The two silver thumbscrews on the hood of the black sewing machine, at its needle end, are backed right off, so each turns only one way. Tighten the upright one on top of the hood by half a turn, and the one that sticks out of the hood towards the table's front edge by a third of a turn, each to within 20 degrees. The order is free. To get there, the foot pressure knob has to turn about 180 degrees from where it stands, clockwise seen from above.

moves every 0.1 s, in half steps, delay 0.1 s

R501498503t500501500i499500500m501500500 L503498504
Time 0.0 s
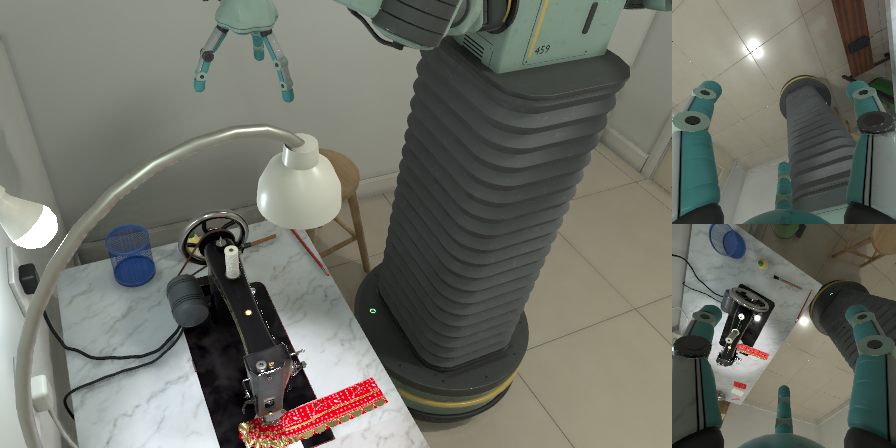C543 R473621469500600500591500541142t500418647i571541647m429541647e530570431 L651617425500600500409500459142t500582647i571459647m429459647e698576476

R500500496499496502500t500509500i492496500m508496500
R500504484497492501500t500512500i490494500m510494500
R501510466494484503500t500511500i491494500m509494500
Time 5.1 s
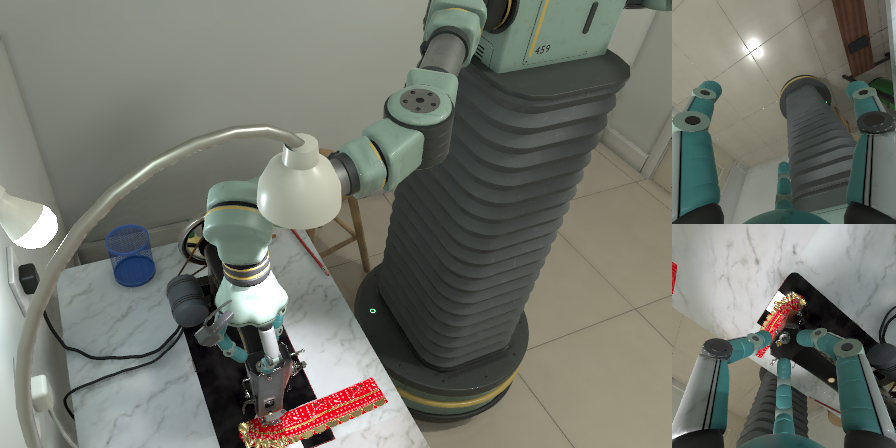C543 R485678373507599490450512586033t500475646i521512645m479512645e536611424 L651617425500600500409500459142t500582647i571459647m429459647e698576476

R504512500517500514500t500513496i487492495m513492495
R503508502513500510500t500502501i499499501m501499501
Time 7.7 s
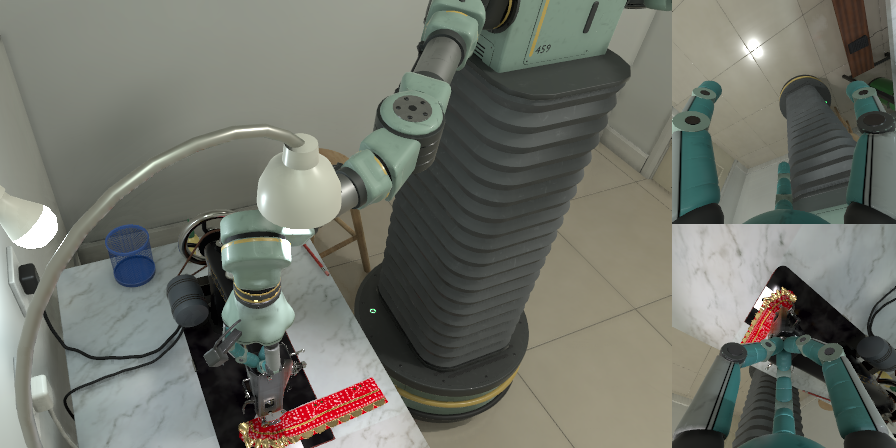C543 R485681373500600500450500586002t500491645i508504645m492505645e533614425 L651617426500600500409500459142t500582647i571459647m429459647e698576475

R503506504500544500500
R503506504500564500500
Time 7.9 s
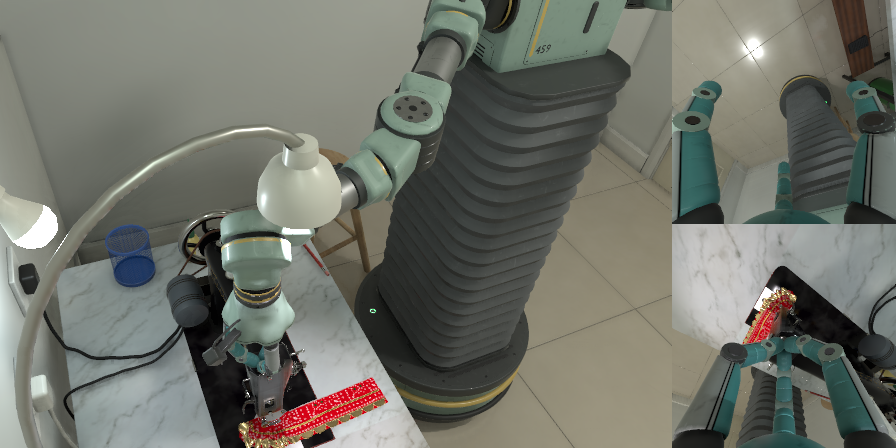C543 R486681373500600500455501589002t500491645i508504645m492505645e533614425 L651617426500600500409500459142t500582647i571459647m429459647e698576475

R503506504500584500500
R503506504500600500500
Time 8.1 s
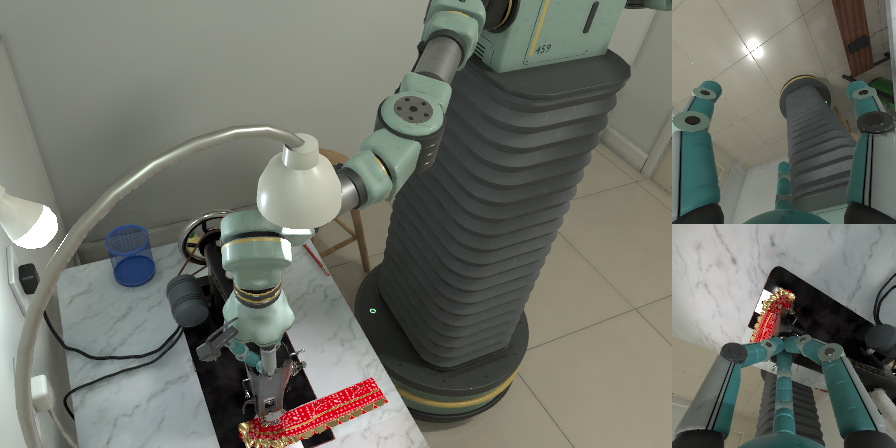C543 R486681373500600499472501596002t500491645i508504645m492505645e533615425 L651617426500600500409500459142t500582647i571459647m429459647e698576475

R503506504500610500500
R501506503500614500500
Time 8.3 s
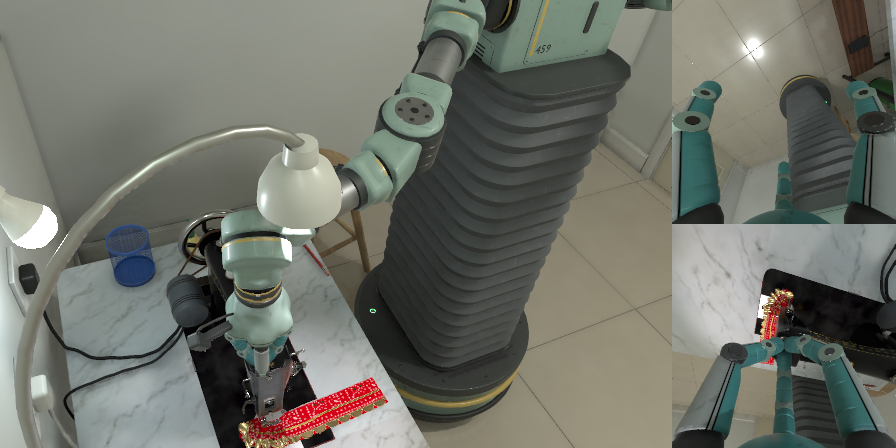C543 R486681374500600499506501600002t500491645i508504645m492505645e533615425 L651617426500600500409500459142t500582647i571459647m429459647e698576475

R501506503500616500500
R501506503500616500500
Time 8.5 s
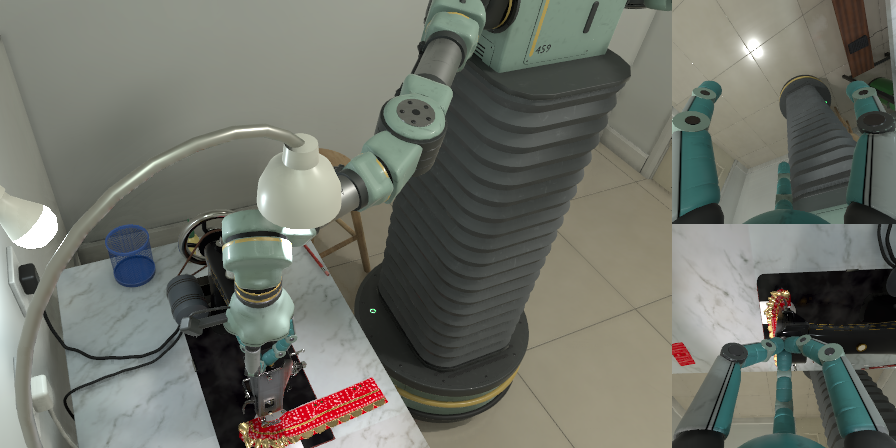C543 R486681374500600499529500596002t500492645i508504645m492505645e533616425 L651617426500600500409500459142t500582647i571459647m429459647e698576475

R501506503500616500500
R500506504500616500500
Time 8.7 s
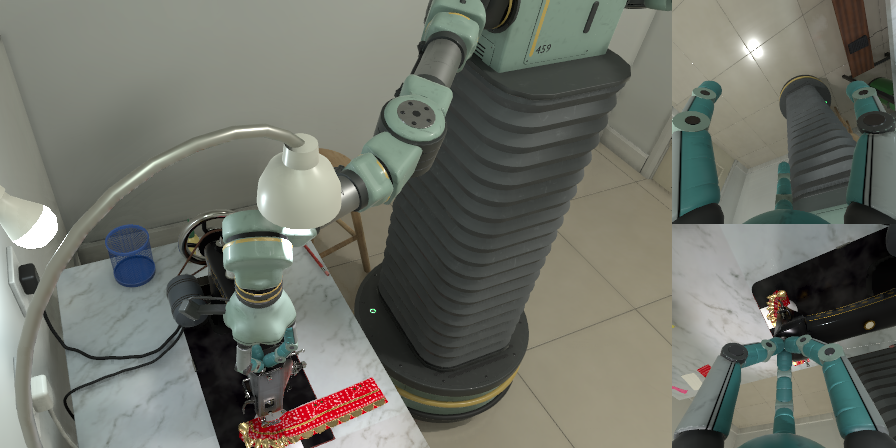C543 R486681374500600500557500582002t500492645i508504645m492505645e533616425 L651617426500600500409500459142t500582647i571459647m429459647e698576475

R500506504500616500500
R500506504500616500500
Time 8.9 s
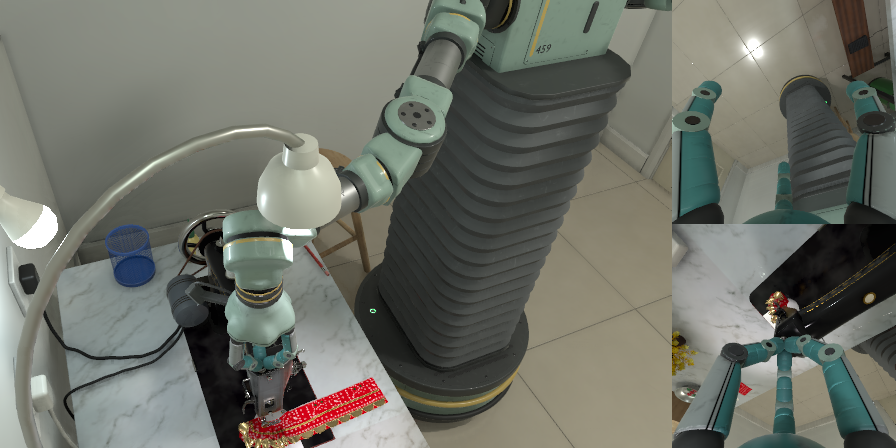C543 R486681373500600500580500560002t500492645i508504645m492505645e533617425 L651617426500600500409500459142t500582647i571459647m429459647e698576475

R498506503500618500500
R498506503500618500500
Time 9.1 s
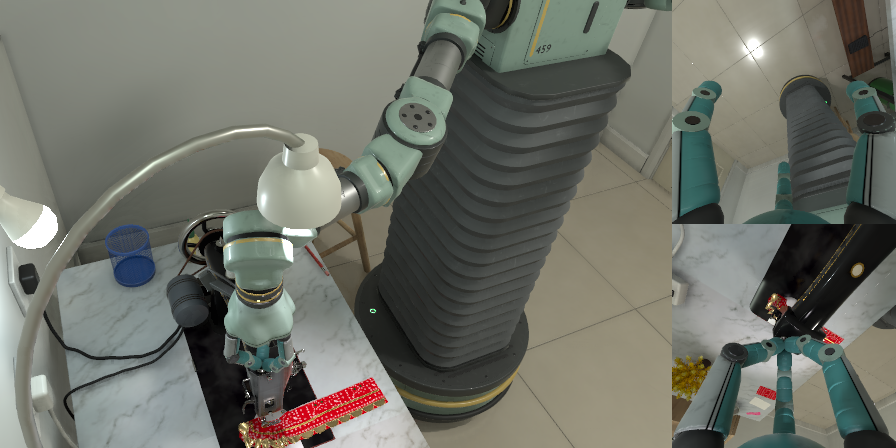C543 R486681373500600500595500533002t500492645i508504645m492506645e533617425 L651617426500600500409500459142t500582647i571459647m429459647e698576475

R498506503500618500500
R498506503500616500500
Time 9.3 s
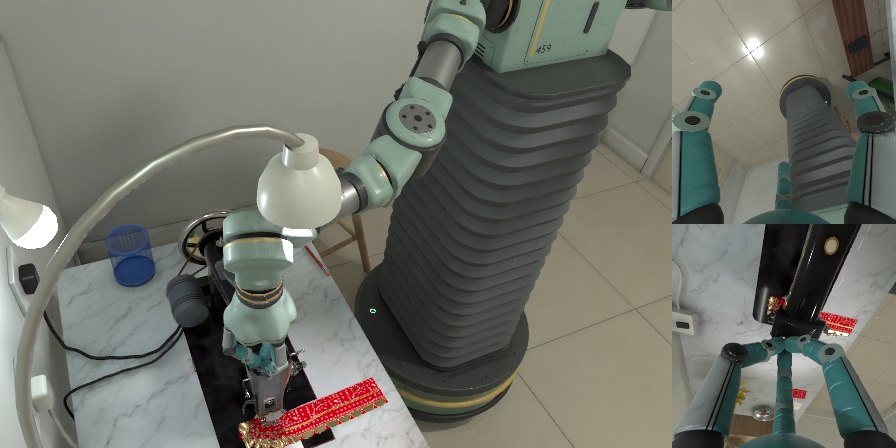C543 R486681373500600500600500501002t500492645i508504645m492506645e533618426 L651617426500600500409500459142t500582647i571459647m429459647e698576475

R497506505500616500500
R497506505500614500500
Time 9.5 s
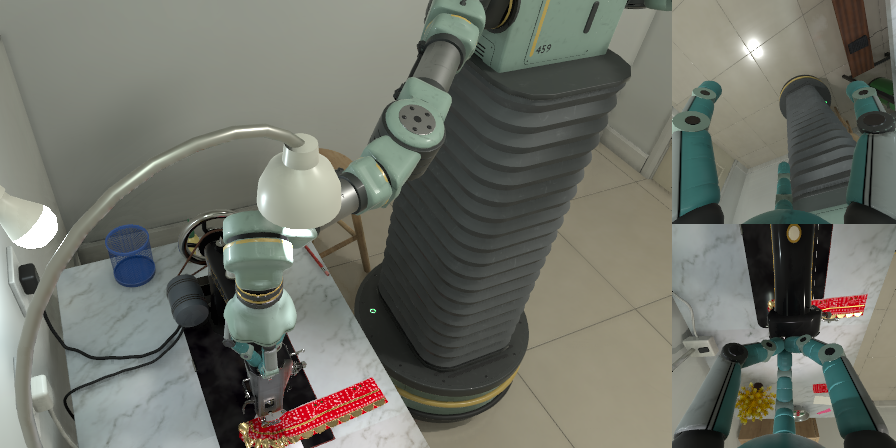C543 R486681373500600500595500470002t500492645i508504645m492506645e533618426 L651617426500600500409500459142t500582647i571459647m429459647e698576475

R497506505500606500500
R499506506500594500500
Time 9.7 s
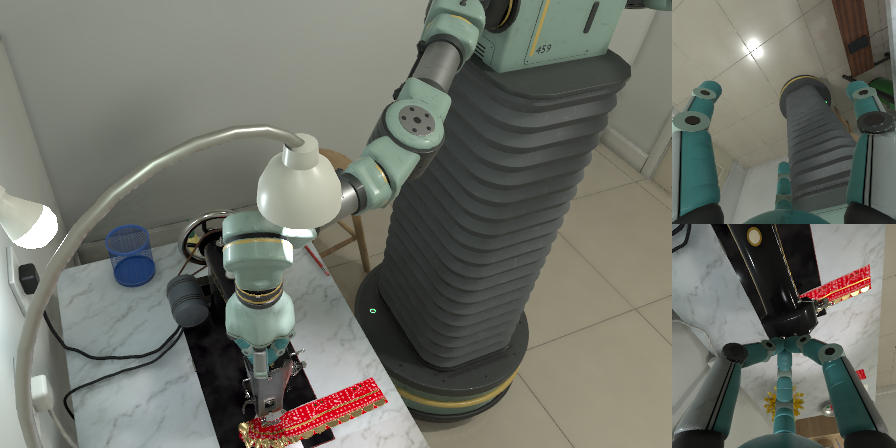C543 R486681373500600500582499442002t500492645i508504645m492506645e533618426 L651617426500600500409500459142t500582647i571459647m429459647e698576475

R499506506500574500500
R499506506502554501500
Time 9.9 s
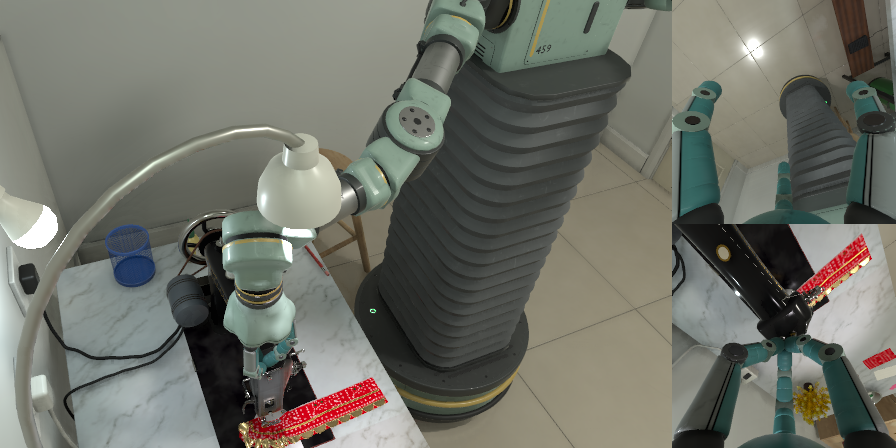C543 R486681373501600499565499424002t500492645i508504645m492506645e533618426 L651617426500600500409500459142t500582647i571459647m429459647e698576475

R499506506502532501500
hold
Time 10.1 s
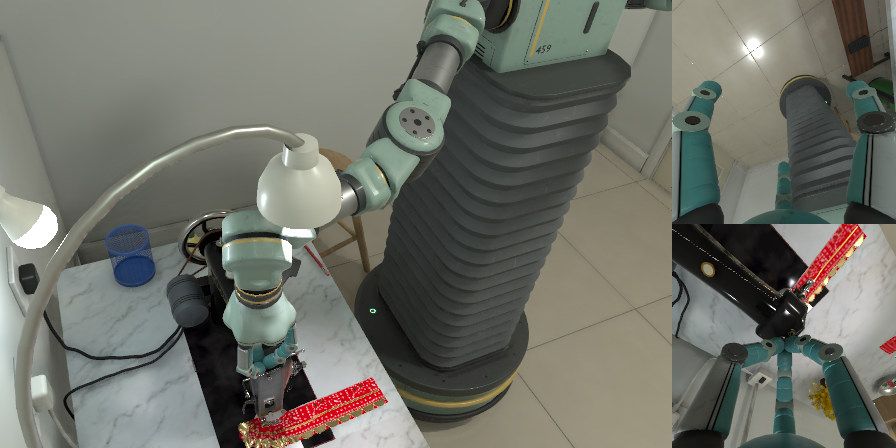C543 R486681373501600500551499414002t500492645i508504645m492506645e532618426 L651617426500600500409500459142t500582647i571459647m429459647e698576475

hold
hold
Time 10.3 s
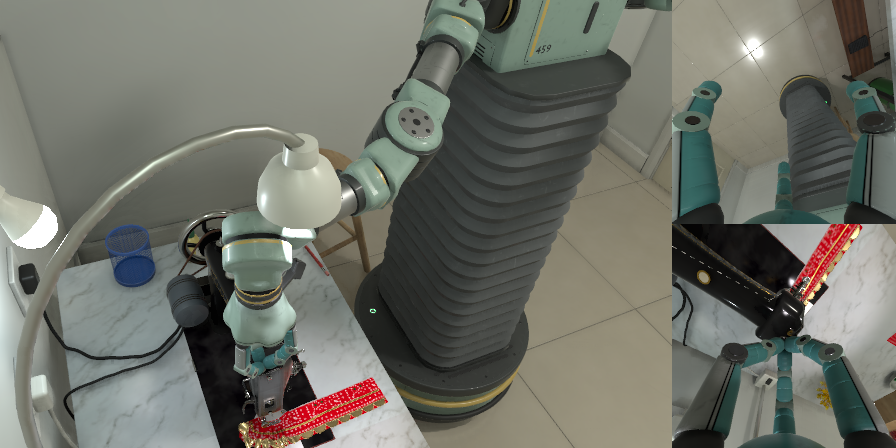C543 R486681373501600500549500413002t500492645i508504645m492506645e532618426 L651617426500600500409500459142t500582647i571459647m429459647e698576475

hold
R499492506t500506496i488493493m511492493
R499488506t500500499i496498497m504497497
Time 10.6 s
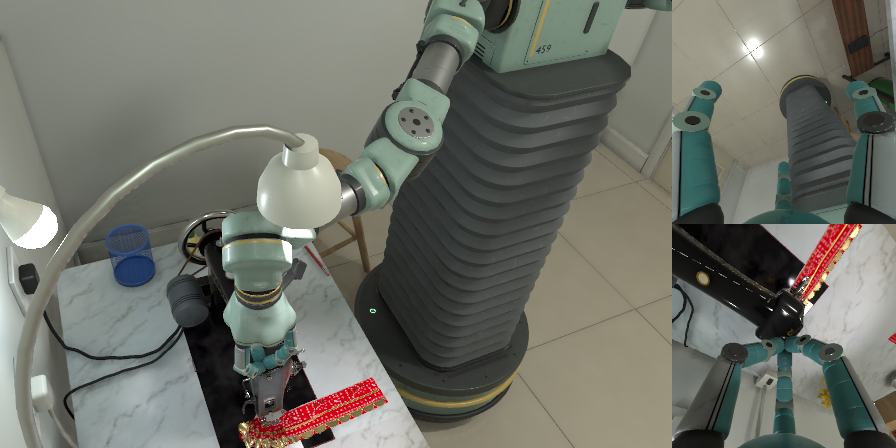C543 R486681373501600500549500413002t500492645i508504645m492506645e532618426 L651617426500600500409500459142t500582647i571459647m429459647e698576475

R498482508t500492501i505503500m495502500
R498478508499500502500t500490502i508505501m492504501
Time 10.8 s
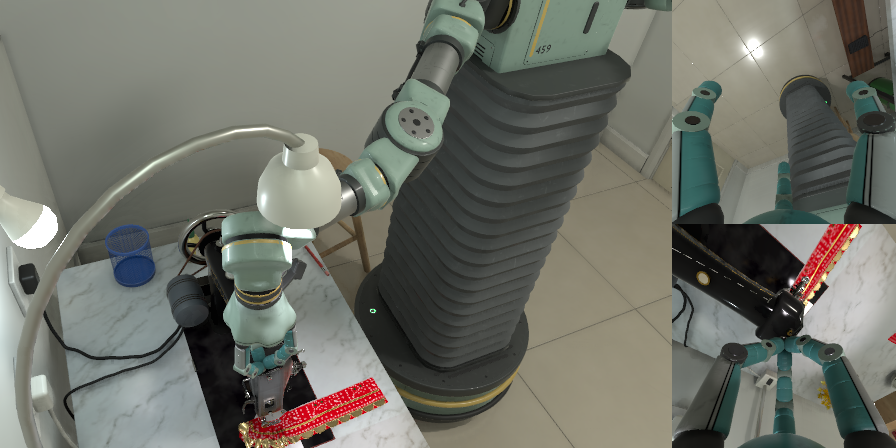C543 R486681373501600500549500413003t500490644i509505645m493505644e533618426 L651617425500600500409500459142t500582647i571459647m429459647e698576475

R503478511497494505500i508505502m491505503
R509484508497488510500i505503502
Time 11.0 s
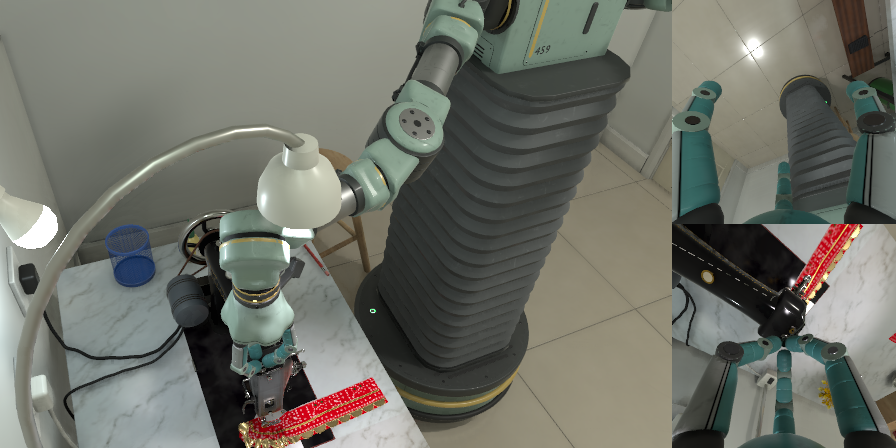C543 R485680373500600500549500413014t500484646i513507645m488508645e534618425 L651617425500600500409500459142t500582647i571459647m429459647e698576476

R512490507497478517500m498501501
R512492507497472521500
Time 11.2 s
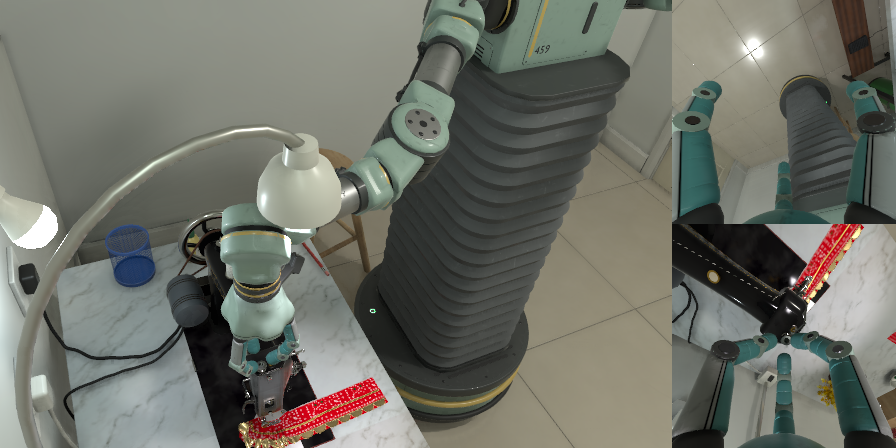C543 R486679374498600499552500415021t500482646i516509647m484509647e538619424 L651617426500600500409500459142t500582647i571459647m429459647e698576476

R512494507499466527500
R511494509499462530500t500497500i502501500m498501500
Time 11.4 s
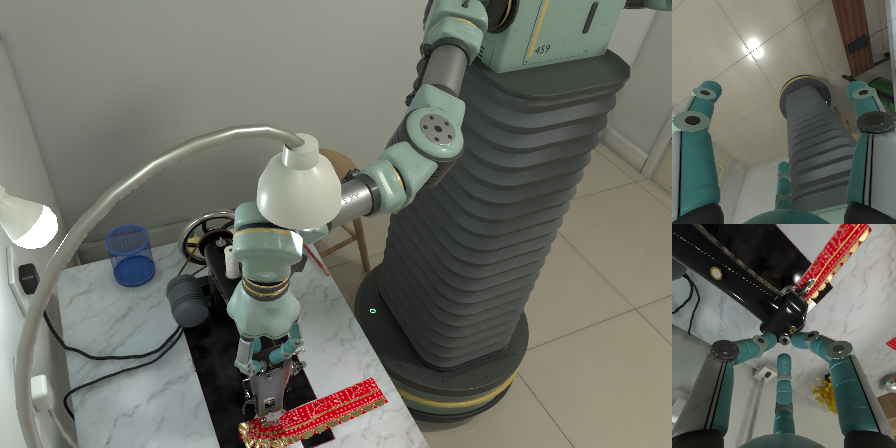C543 R486678374492600498559503419021t500481646i516509647m484509647e545621423 L651617426500600500409500459142t500582647i571459647m429459647e698576476

R511496509500460532500
R511494509502460533500t500498500m498501500
